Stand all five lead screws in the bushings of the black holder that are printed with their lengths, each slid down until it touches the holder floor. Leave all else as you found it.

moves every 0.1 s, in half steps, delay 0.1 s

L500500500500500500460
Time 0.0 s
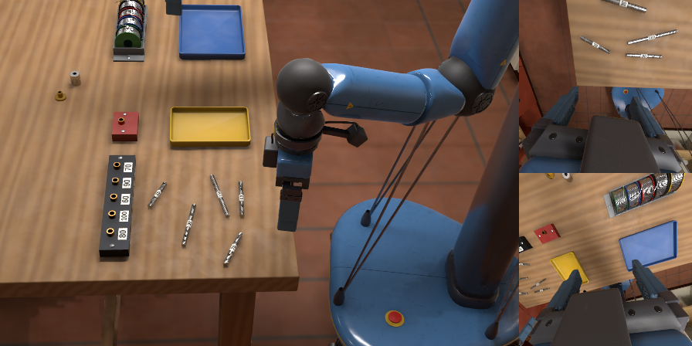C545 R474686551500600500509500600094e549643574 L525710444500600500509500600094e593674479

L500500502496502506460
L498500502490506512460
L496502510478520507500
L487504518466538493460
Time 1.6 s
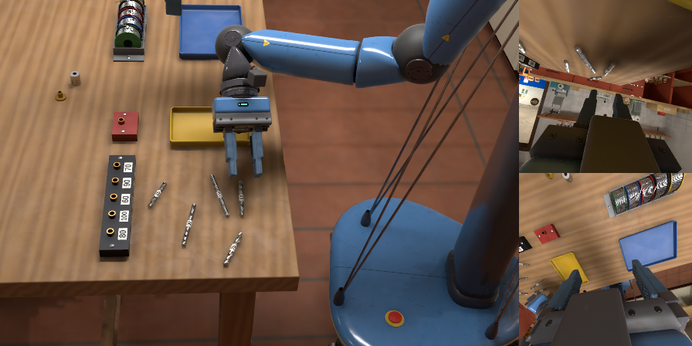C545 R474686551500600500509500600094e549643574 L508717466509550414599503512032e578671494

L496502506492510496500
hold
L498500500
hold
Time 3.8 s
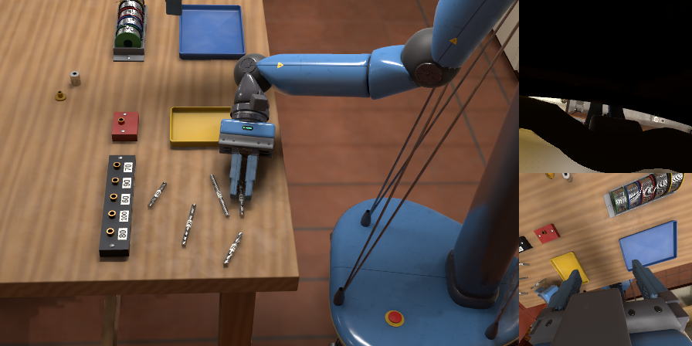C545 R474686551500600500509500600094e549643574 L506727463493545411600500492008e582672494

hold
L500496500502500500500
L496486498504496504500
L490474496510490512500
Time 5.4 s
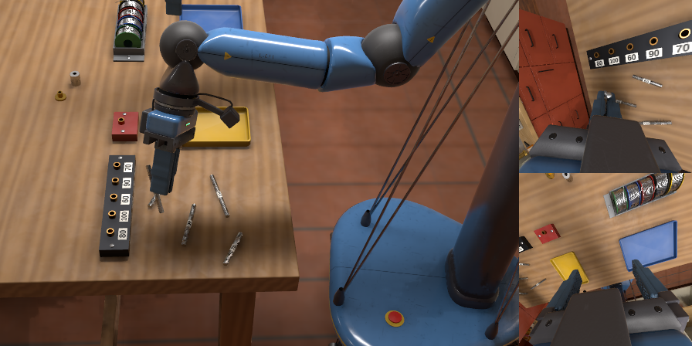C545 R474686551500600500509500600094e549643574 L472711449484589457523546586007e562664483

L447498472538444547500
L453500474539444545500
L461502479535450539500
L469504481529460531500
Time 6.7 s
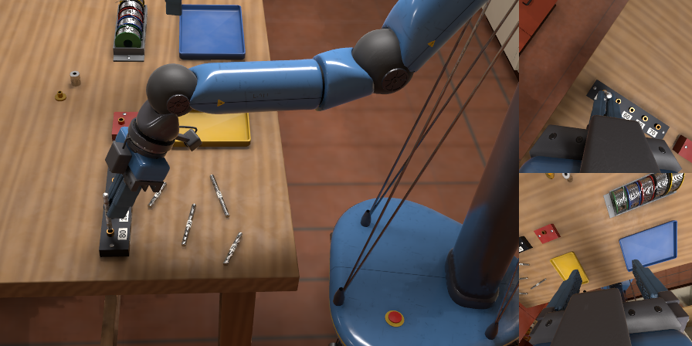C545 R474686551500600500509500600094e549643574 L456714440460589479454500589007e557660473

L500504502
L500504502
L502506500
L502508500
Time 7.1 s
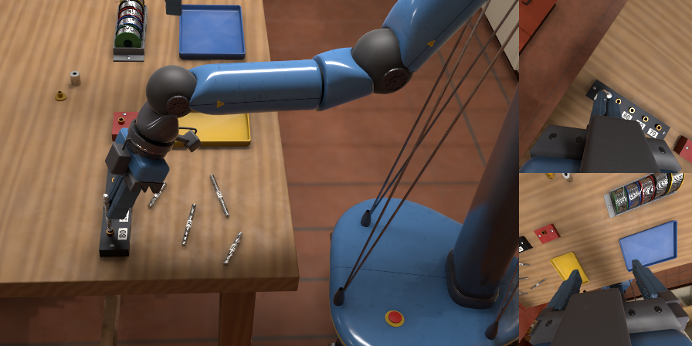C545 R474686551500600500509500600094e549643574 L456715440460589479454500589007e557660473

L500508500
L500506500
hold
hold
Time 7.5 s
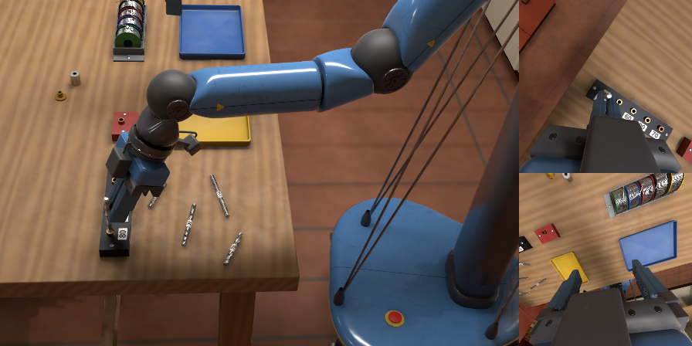C545 R474686551500600500509500600094e549643574 L456717440460589479454500589007e557660473

L500504500
L500512500
L500516500
L500516500
L500512500
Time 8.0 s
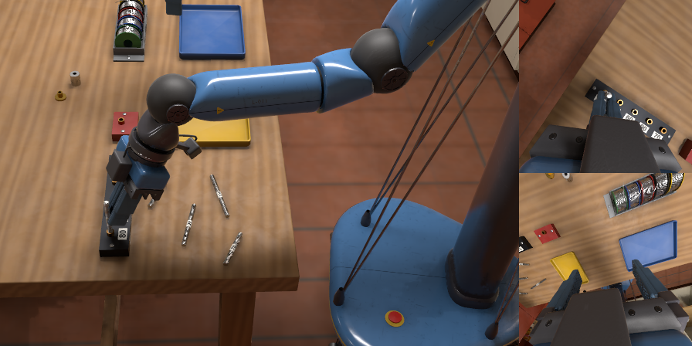C545 R474686551500600500509500600094e549643574 L456719440460589479454500589007e557660473

L502506500
hold
hold
L500502500500500500525
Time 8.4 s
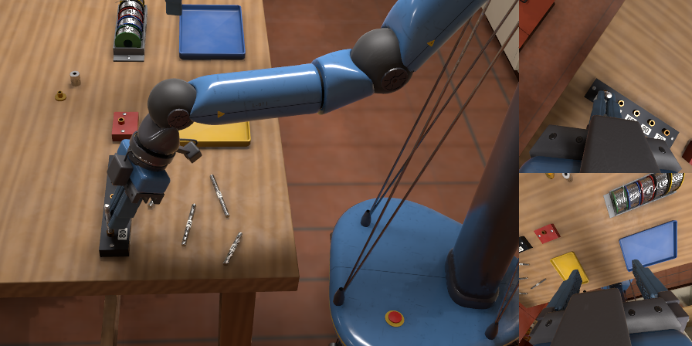C545 R474686551500600500509500600094e549643574 L456721440459589479455500589007e557660473

hold
hold
hold
hold
L500498500
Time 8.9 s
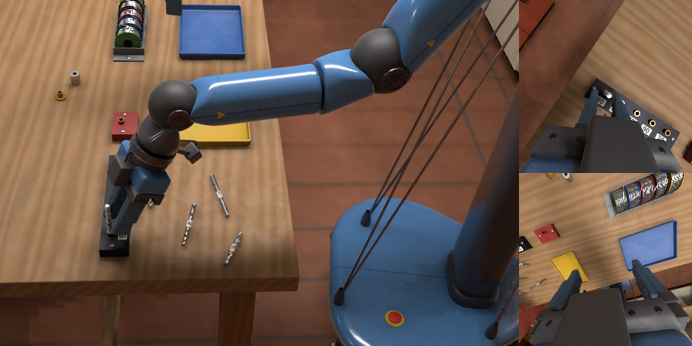C545 R474686551500600500509500600094e549643574 L456721440460589479455500589028e557660473

hold
hold
hold
hold
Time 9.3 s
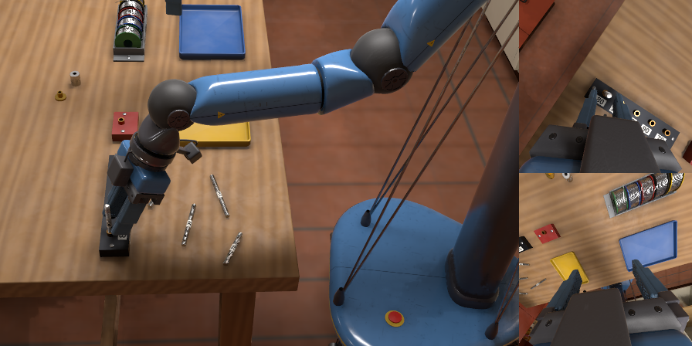C545 R474686551500600500509500600094e549643574 L456721440460589479455500589032e557660473

L508492506510492498500
L518486511522484495500
L529484517540470491500
L539484525556456486500
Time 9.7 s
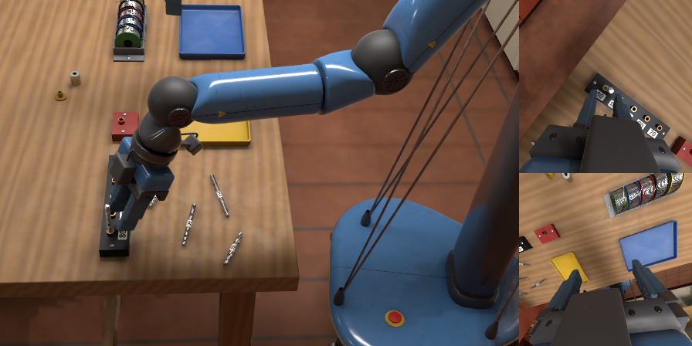C545 R474686551500600500509500600094e549643574 L459719442463592487447491584032e557660472

L551488534565448480500
L557492538569448478500
L565496542571450478500
L567498544571450476500
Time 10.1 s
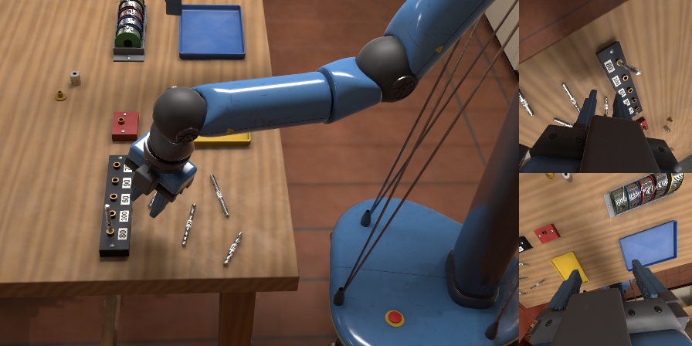C545 R474686551500600500509500600094e549643574 L470717449475594521418468547032e558660468

L569500546569454474500
L570504548571456472500
L567506546573458472500
L563510542571462472500
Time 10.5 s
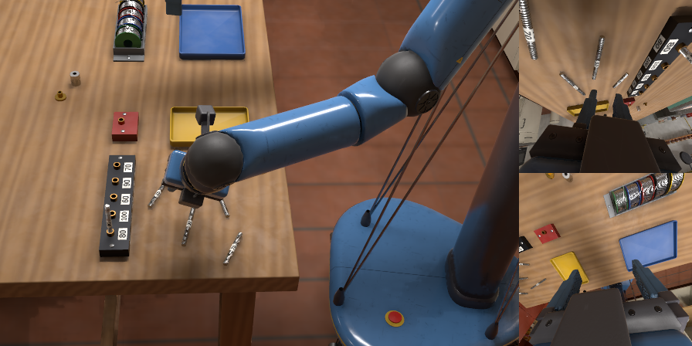C545 R474686551500600500509500600094e549643574 L485717460477577559404473498032e566663464

L553510536565470474500
L541510527555476480500
L527512519534486487500
L518514513518494495500
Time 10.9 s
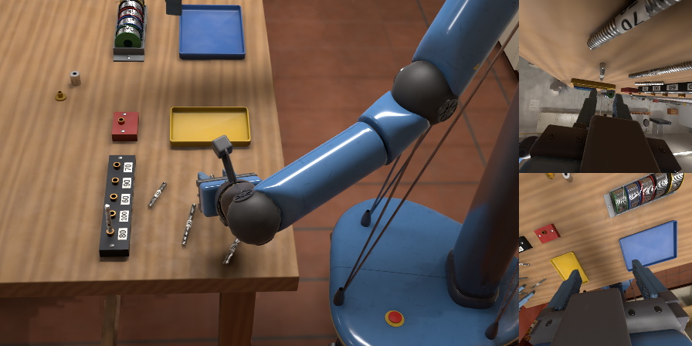C545 R474686551500600500509500600094e549643574 L495720467473549583405497470032e573666462

L508508506
hold
hold
L498508504500500498500
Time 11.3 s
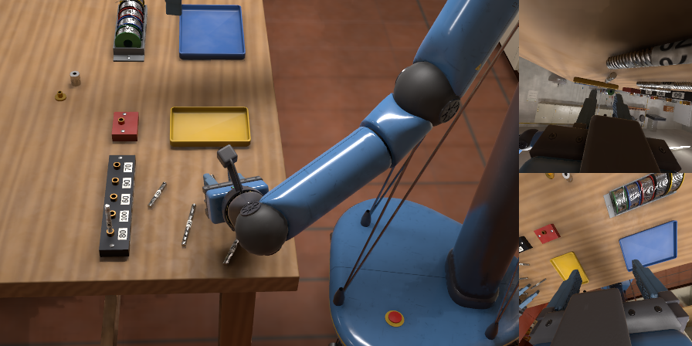C545 R474686551500600500509500600094e549643574 L497721468472545585405500469032e573666462

L498518508
L498522510
L498524508
L500518504
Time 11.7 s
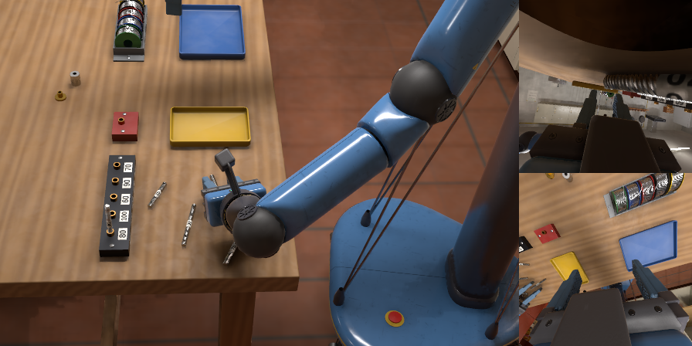C545 R474686551500600500509500600094e549643574 L496725469472545585405501469032e572665462

L500510502
L500506500
hold
hold
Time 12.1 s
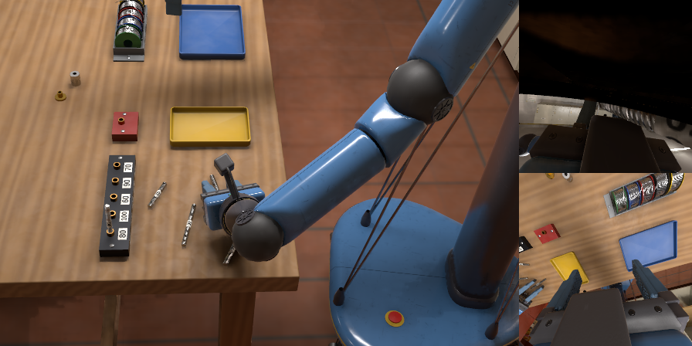C545 R474686551500600500509500600094e549643574 L496727470472545585405501469032e570664461

L500498500500500500468
hold
hold
L502500500
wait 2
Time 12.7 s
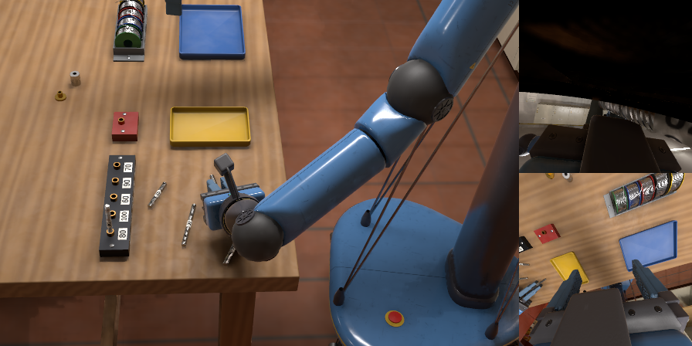C545 R474686551500600500509500600094e549643574 L496727470472545585405501469007e570664461

L500498500498500500500
L494490498492504502500
L488478494482510505500
L474468487464522511500
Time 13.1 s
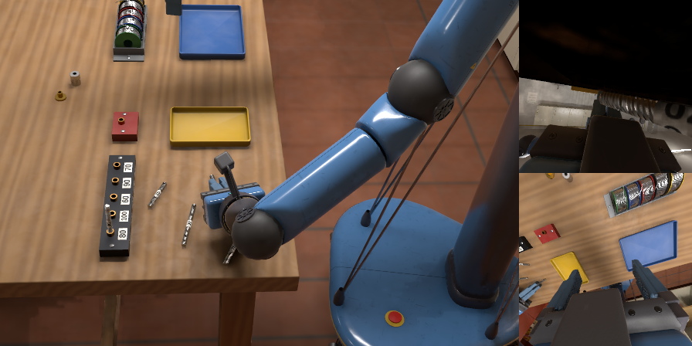C545 R474686551500600500509500600094e549643574 L496727470473546584405500469007e571665462

L461464481447532516500
L449462476437538520500
L441466472435538522500
L435468468435540522500
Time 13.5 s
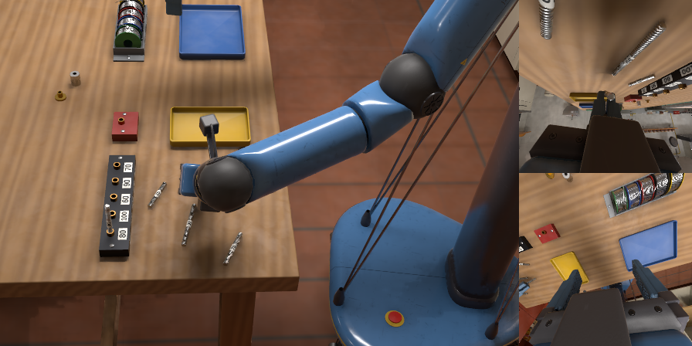C545 R474686551500600500509500600094e549643574 L488719465483573566402482495007e567664465

L433470466435542524500
L431476466435544524500
L433482468433544524500
L437484470431546524500
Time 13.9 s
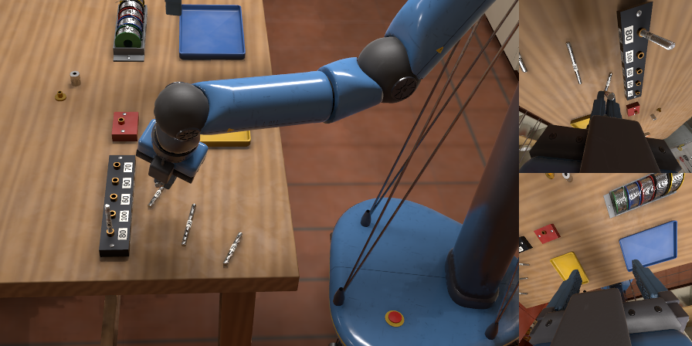C545 R474686551500600500509500600094e549643574 L473713458484594529411473537007e558659468

L443488474433546524500
L451496478437540522500
L461502483445534518500
L474506487462524513500
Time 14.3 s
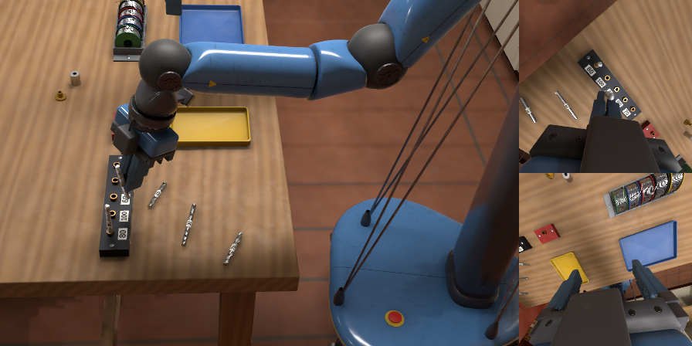C545 R474686551500600500509500600094e549643574 L460711452470595489434488574007e556659476

L484512489480514507500
L494514494492506504500
L500514498
hold
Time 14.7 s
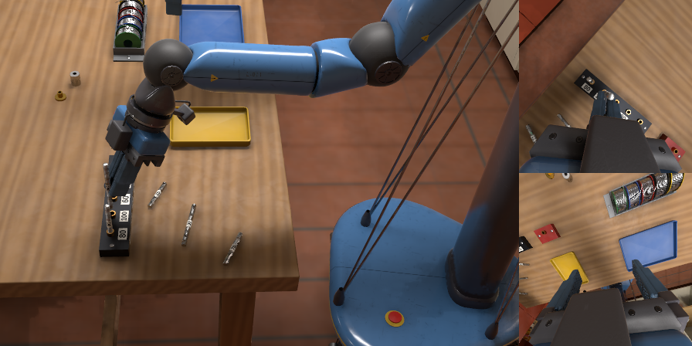C545 R474686551500600500509500600094e549643574 L456713450462589475444500583007e557660478

hold
hold
hold
L500504500
L500508502
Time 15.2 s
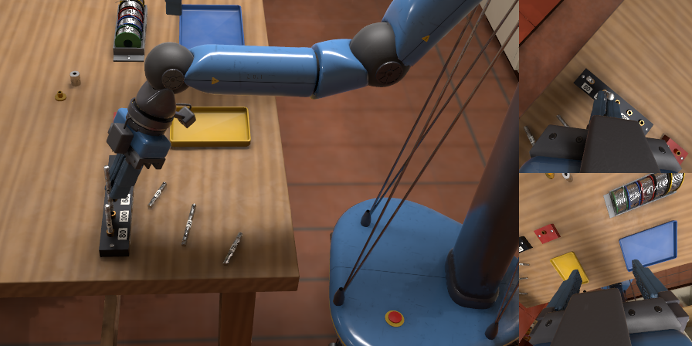C545 R474686551500600500509500600094e549643574 L456714450462589475444500583007e557661478

L500508502
L500506500
L500506500
L502508500
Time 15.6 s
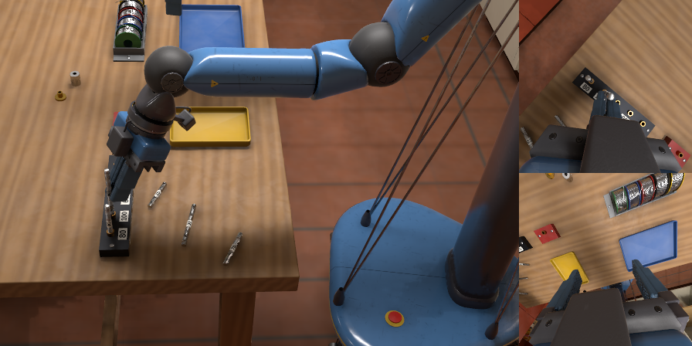C545 R474686551500600500509500600094e549643574 L456716450462589475444500583007e557660478

hold
hold
hold
hold
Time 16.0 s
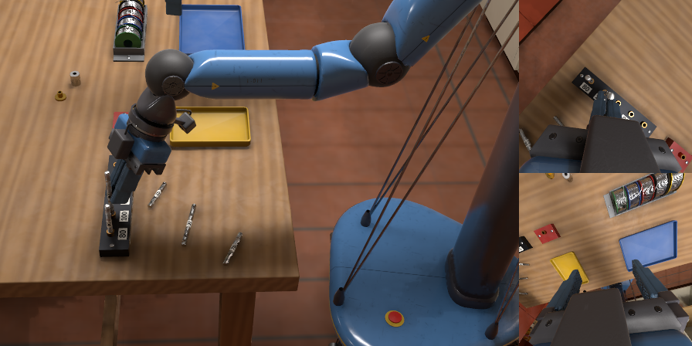C545 R474686551500600500509500600094e549643574 L456717450462589475444500583007e557661478

hold
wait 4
L502504502
L502512502
L502516500
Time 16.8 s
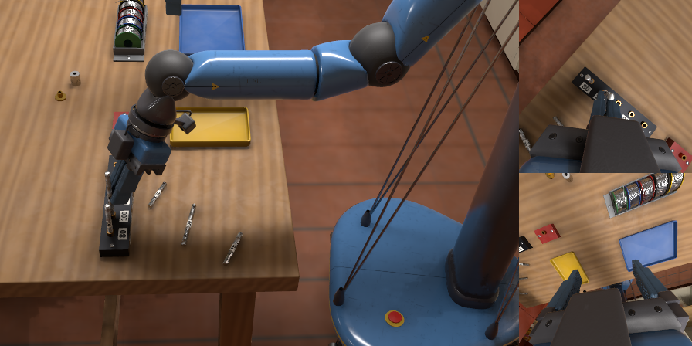C545 R474686551500600500509500600094e549643574 L456718450462589475444500583007e557661478

L502514500
L500510500
L500506500
L502502500
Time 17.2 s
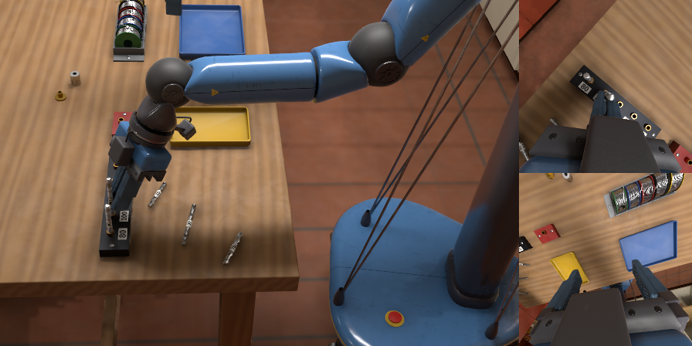C545 R474686551500600500509500600094e549643574 L456721450462589475444500583007e557660478

hold
hold
L502502500500500498525
hold
hold
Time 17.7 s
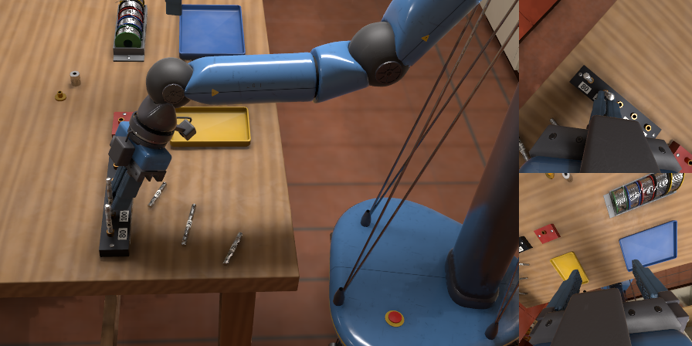C545 R474686551500600500509500600094e549643574 L456721450462589475444500583007e557660478

hold
hold
hold
hold
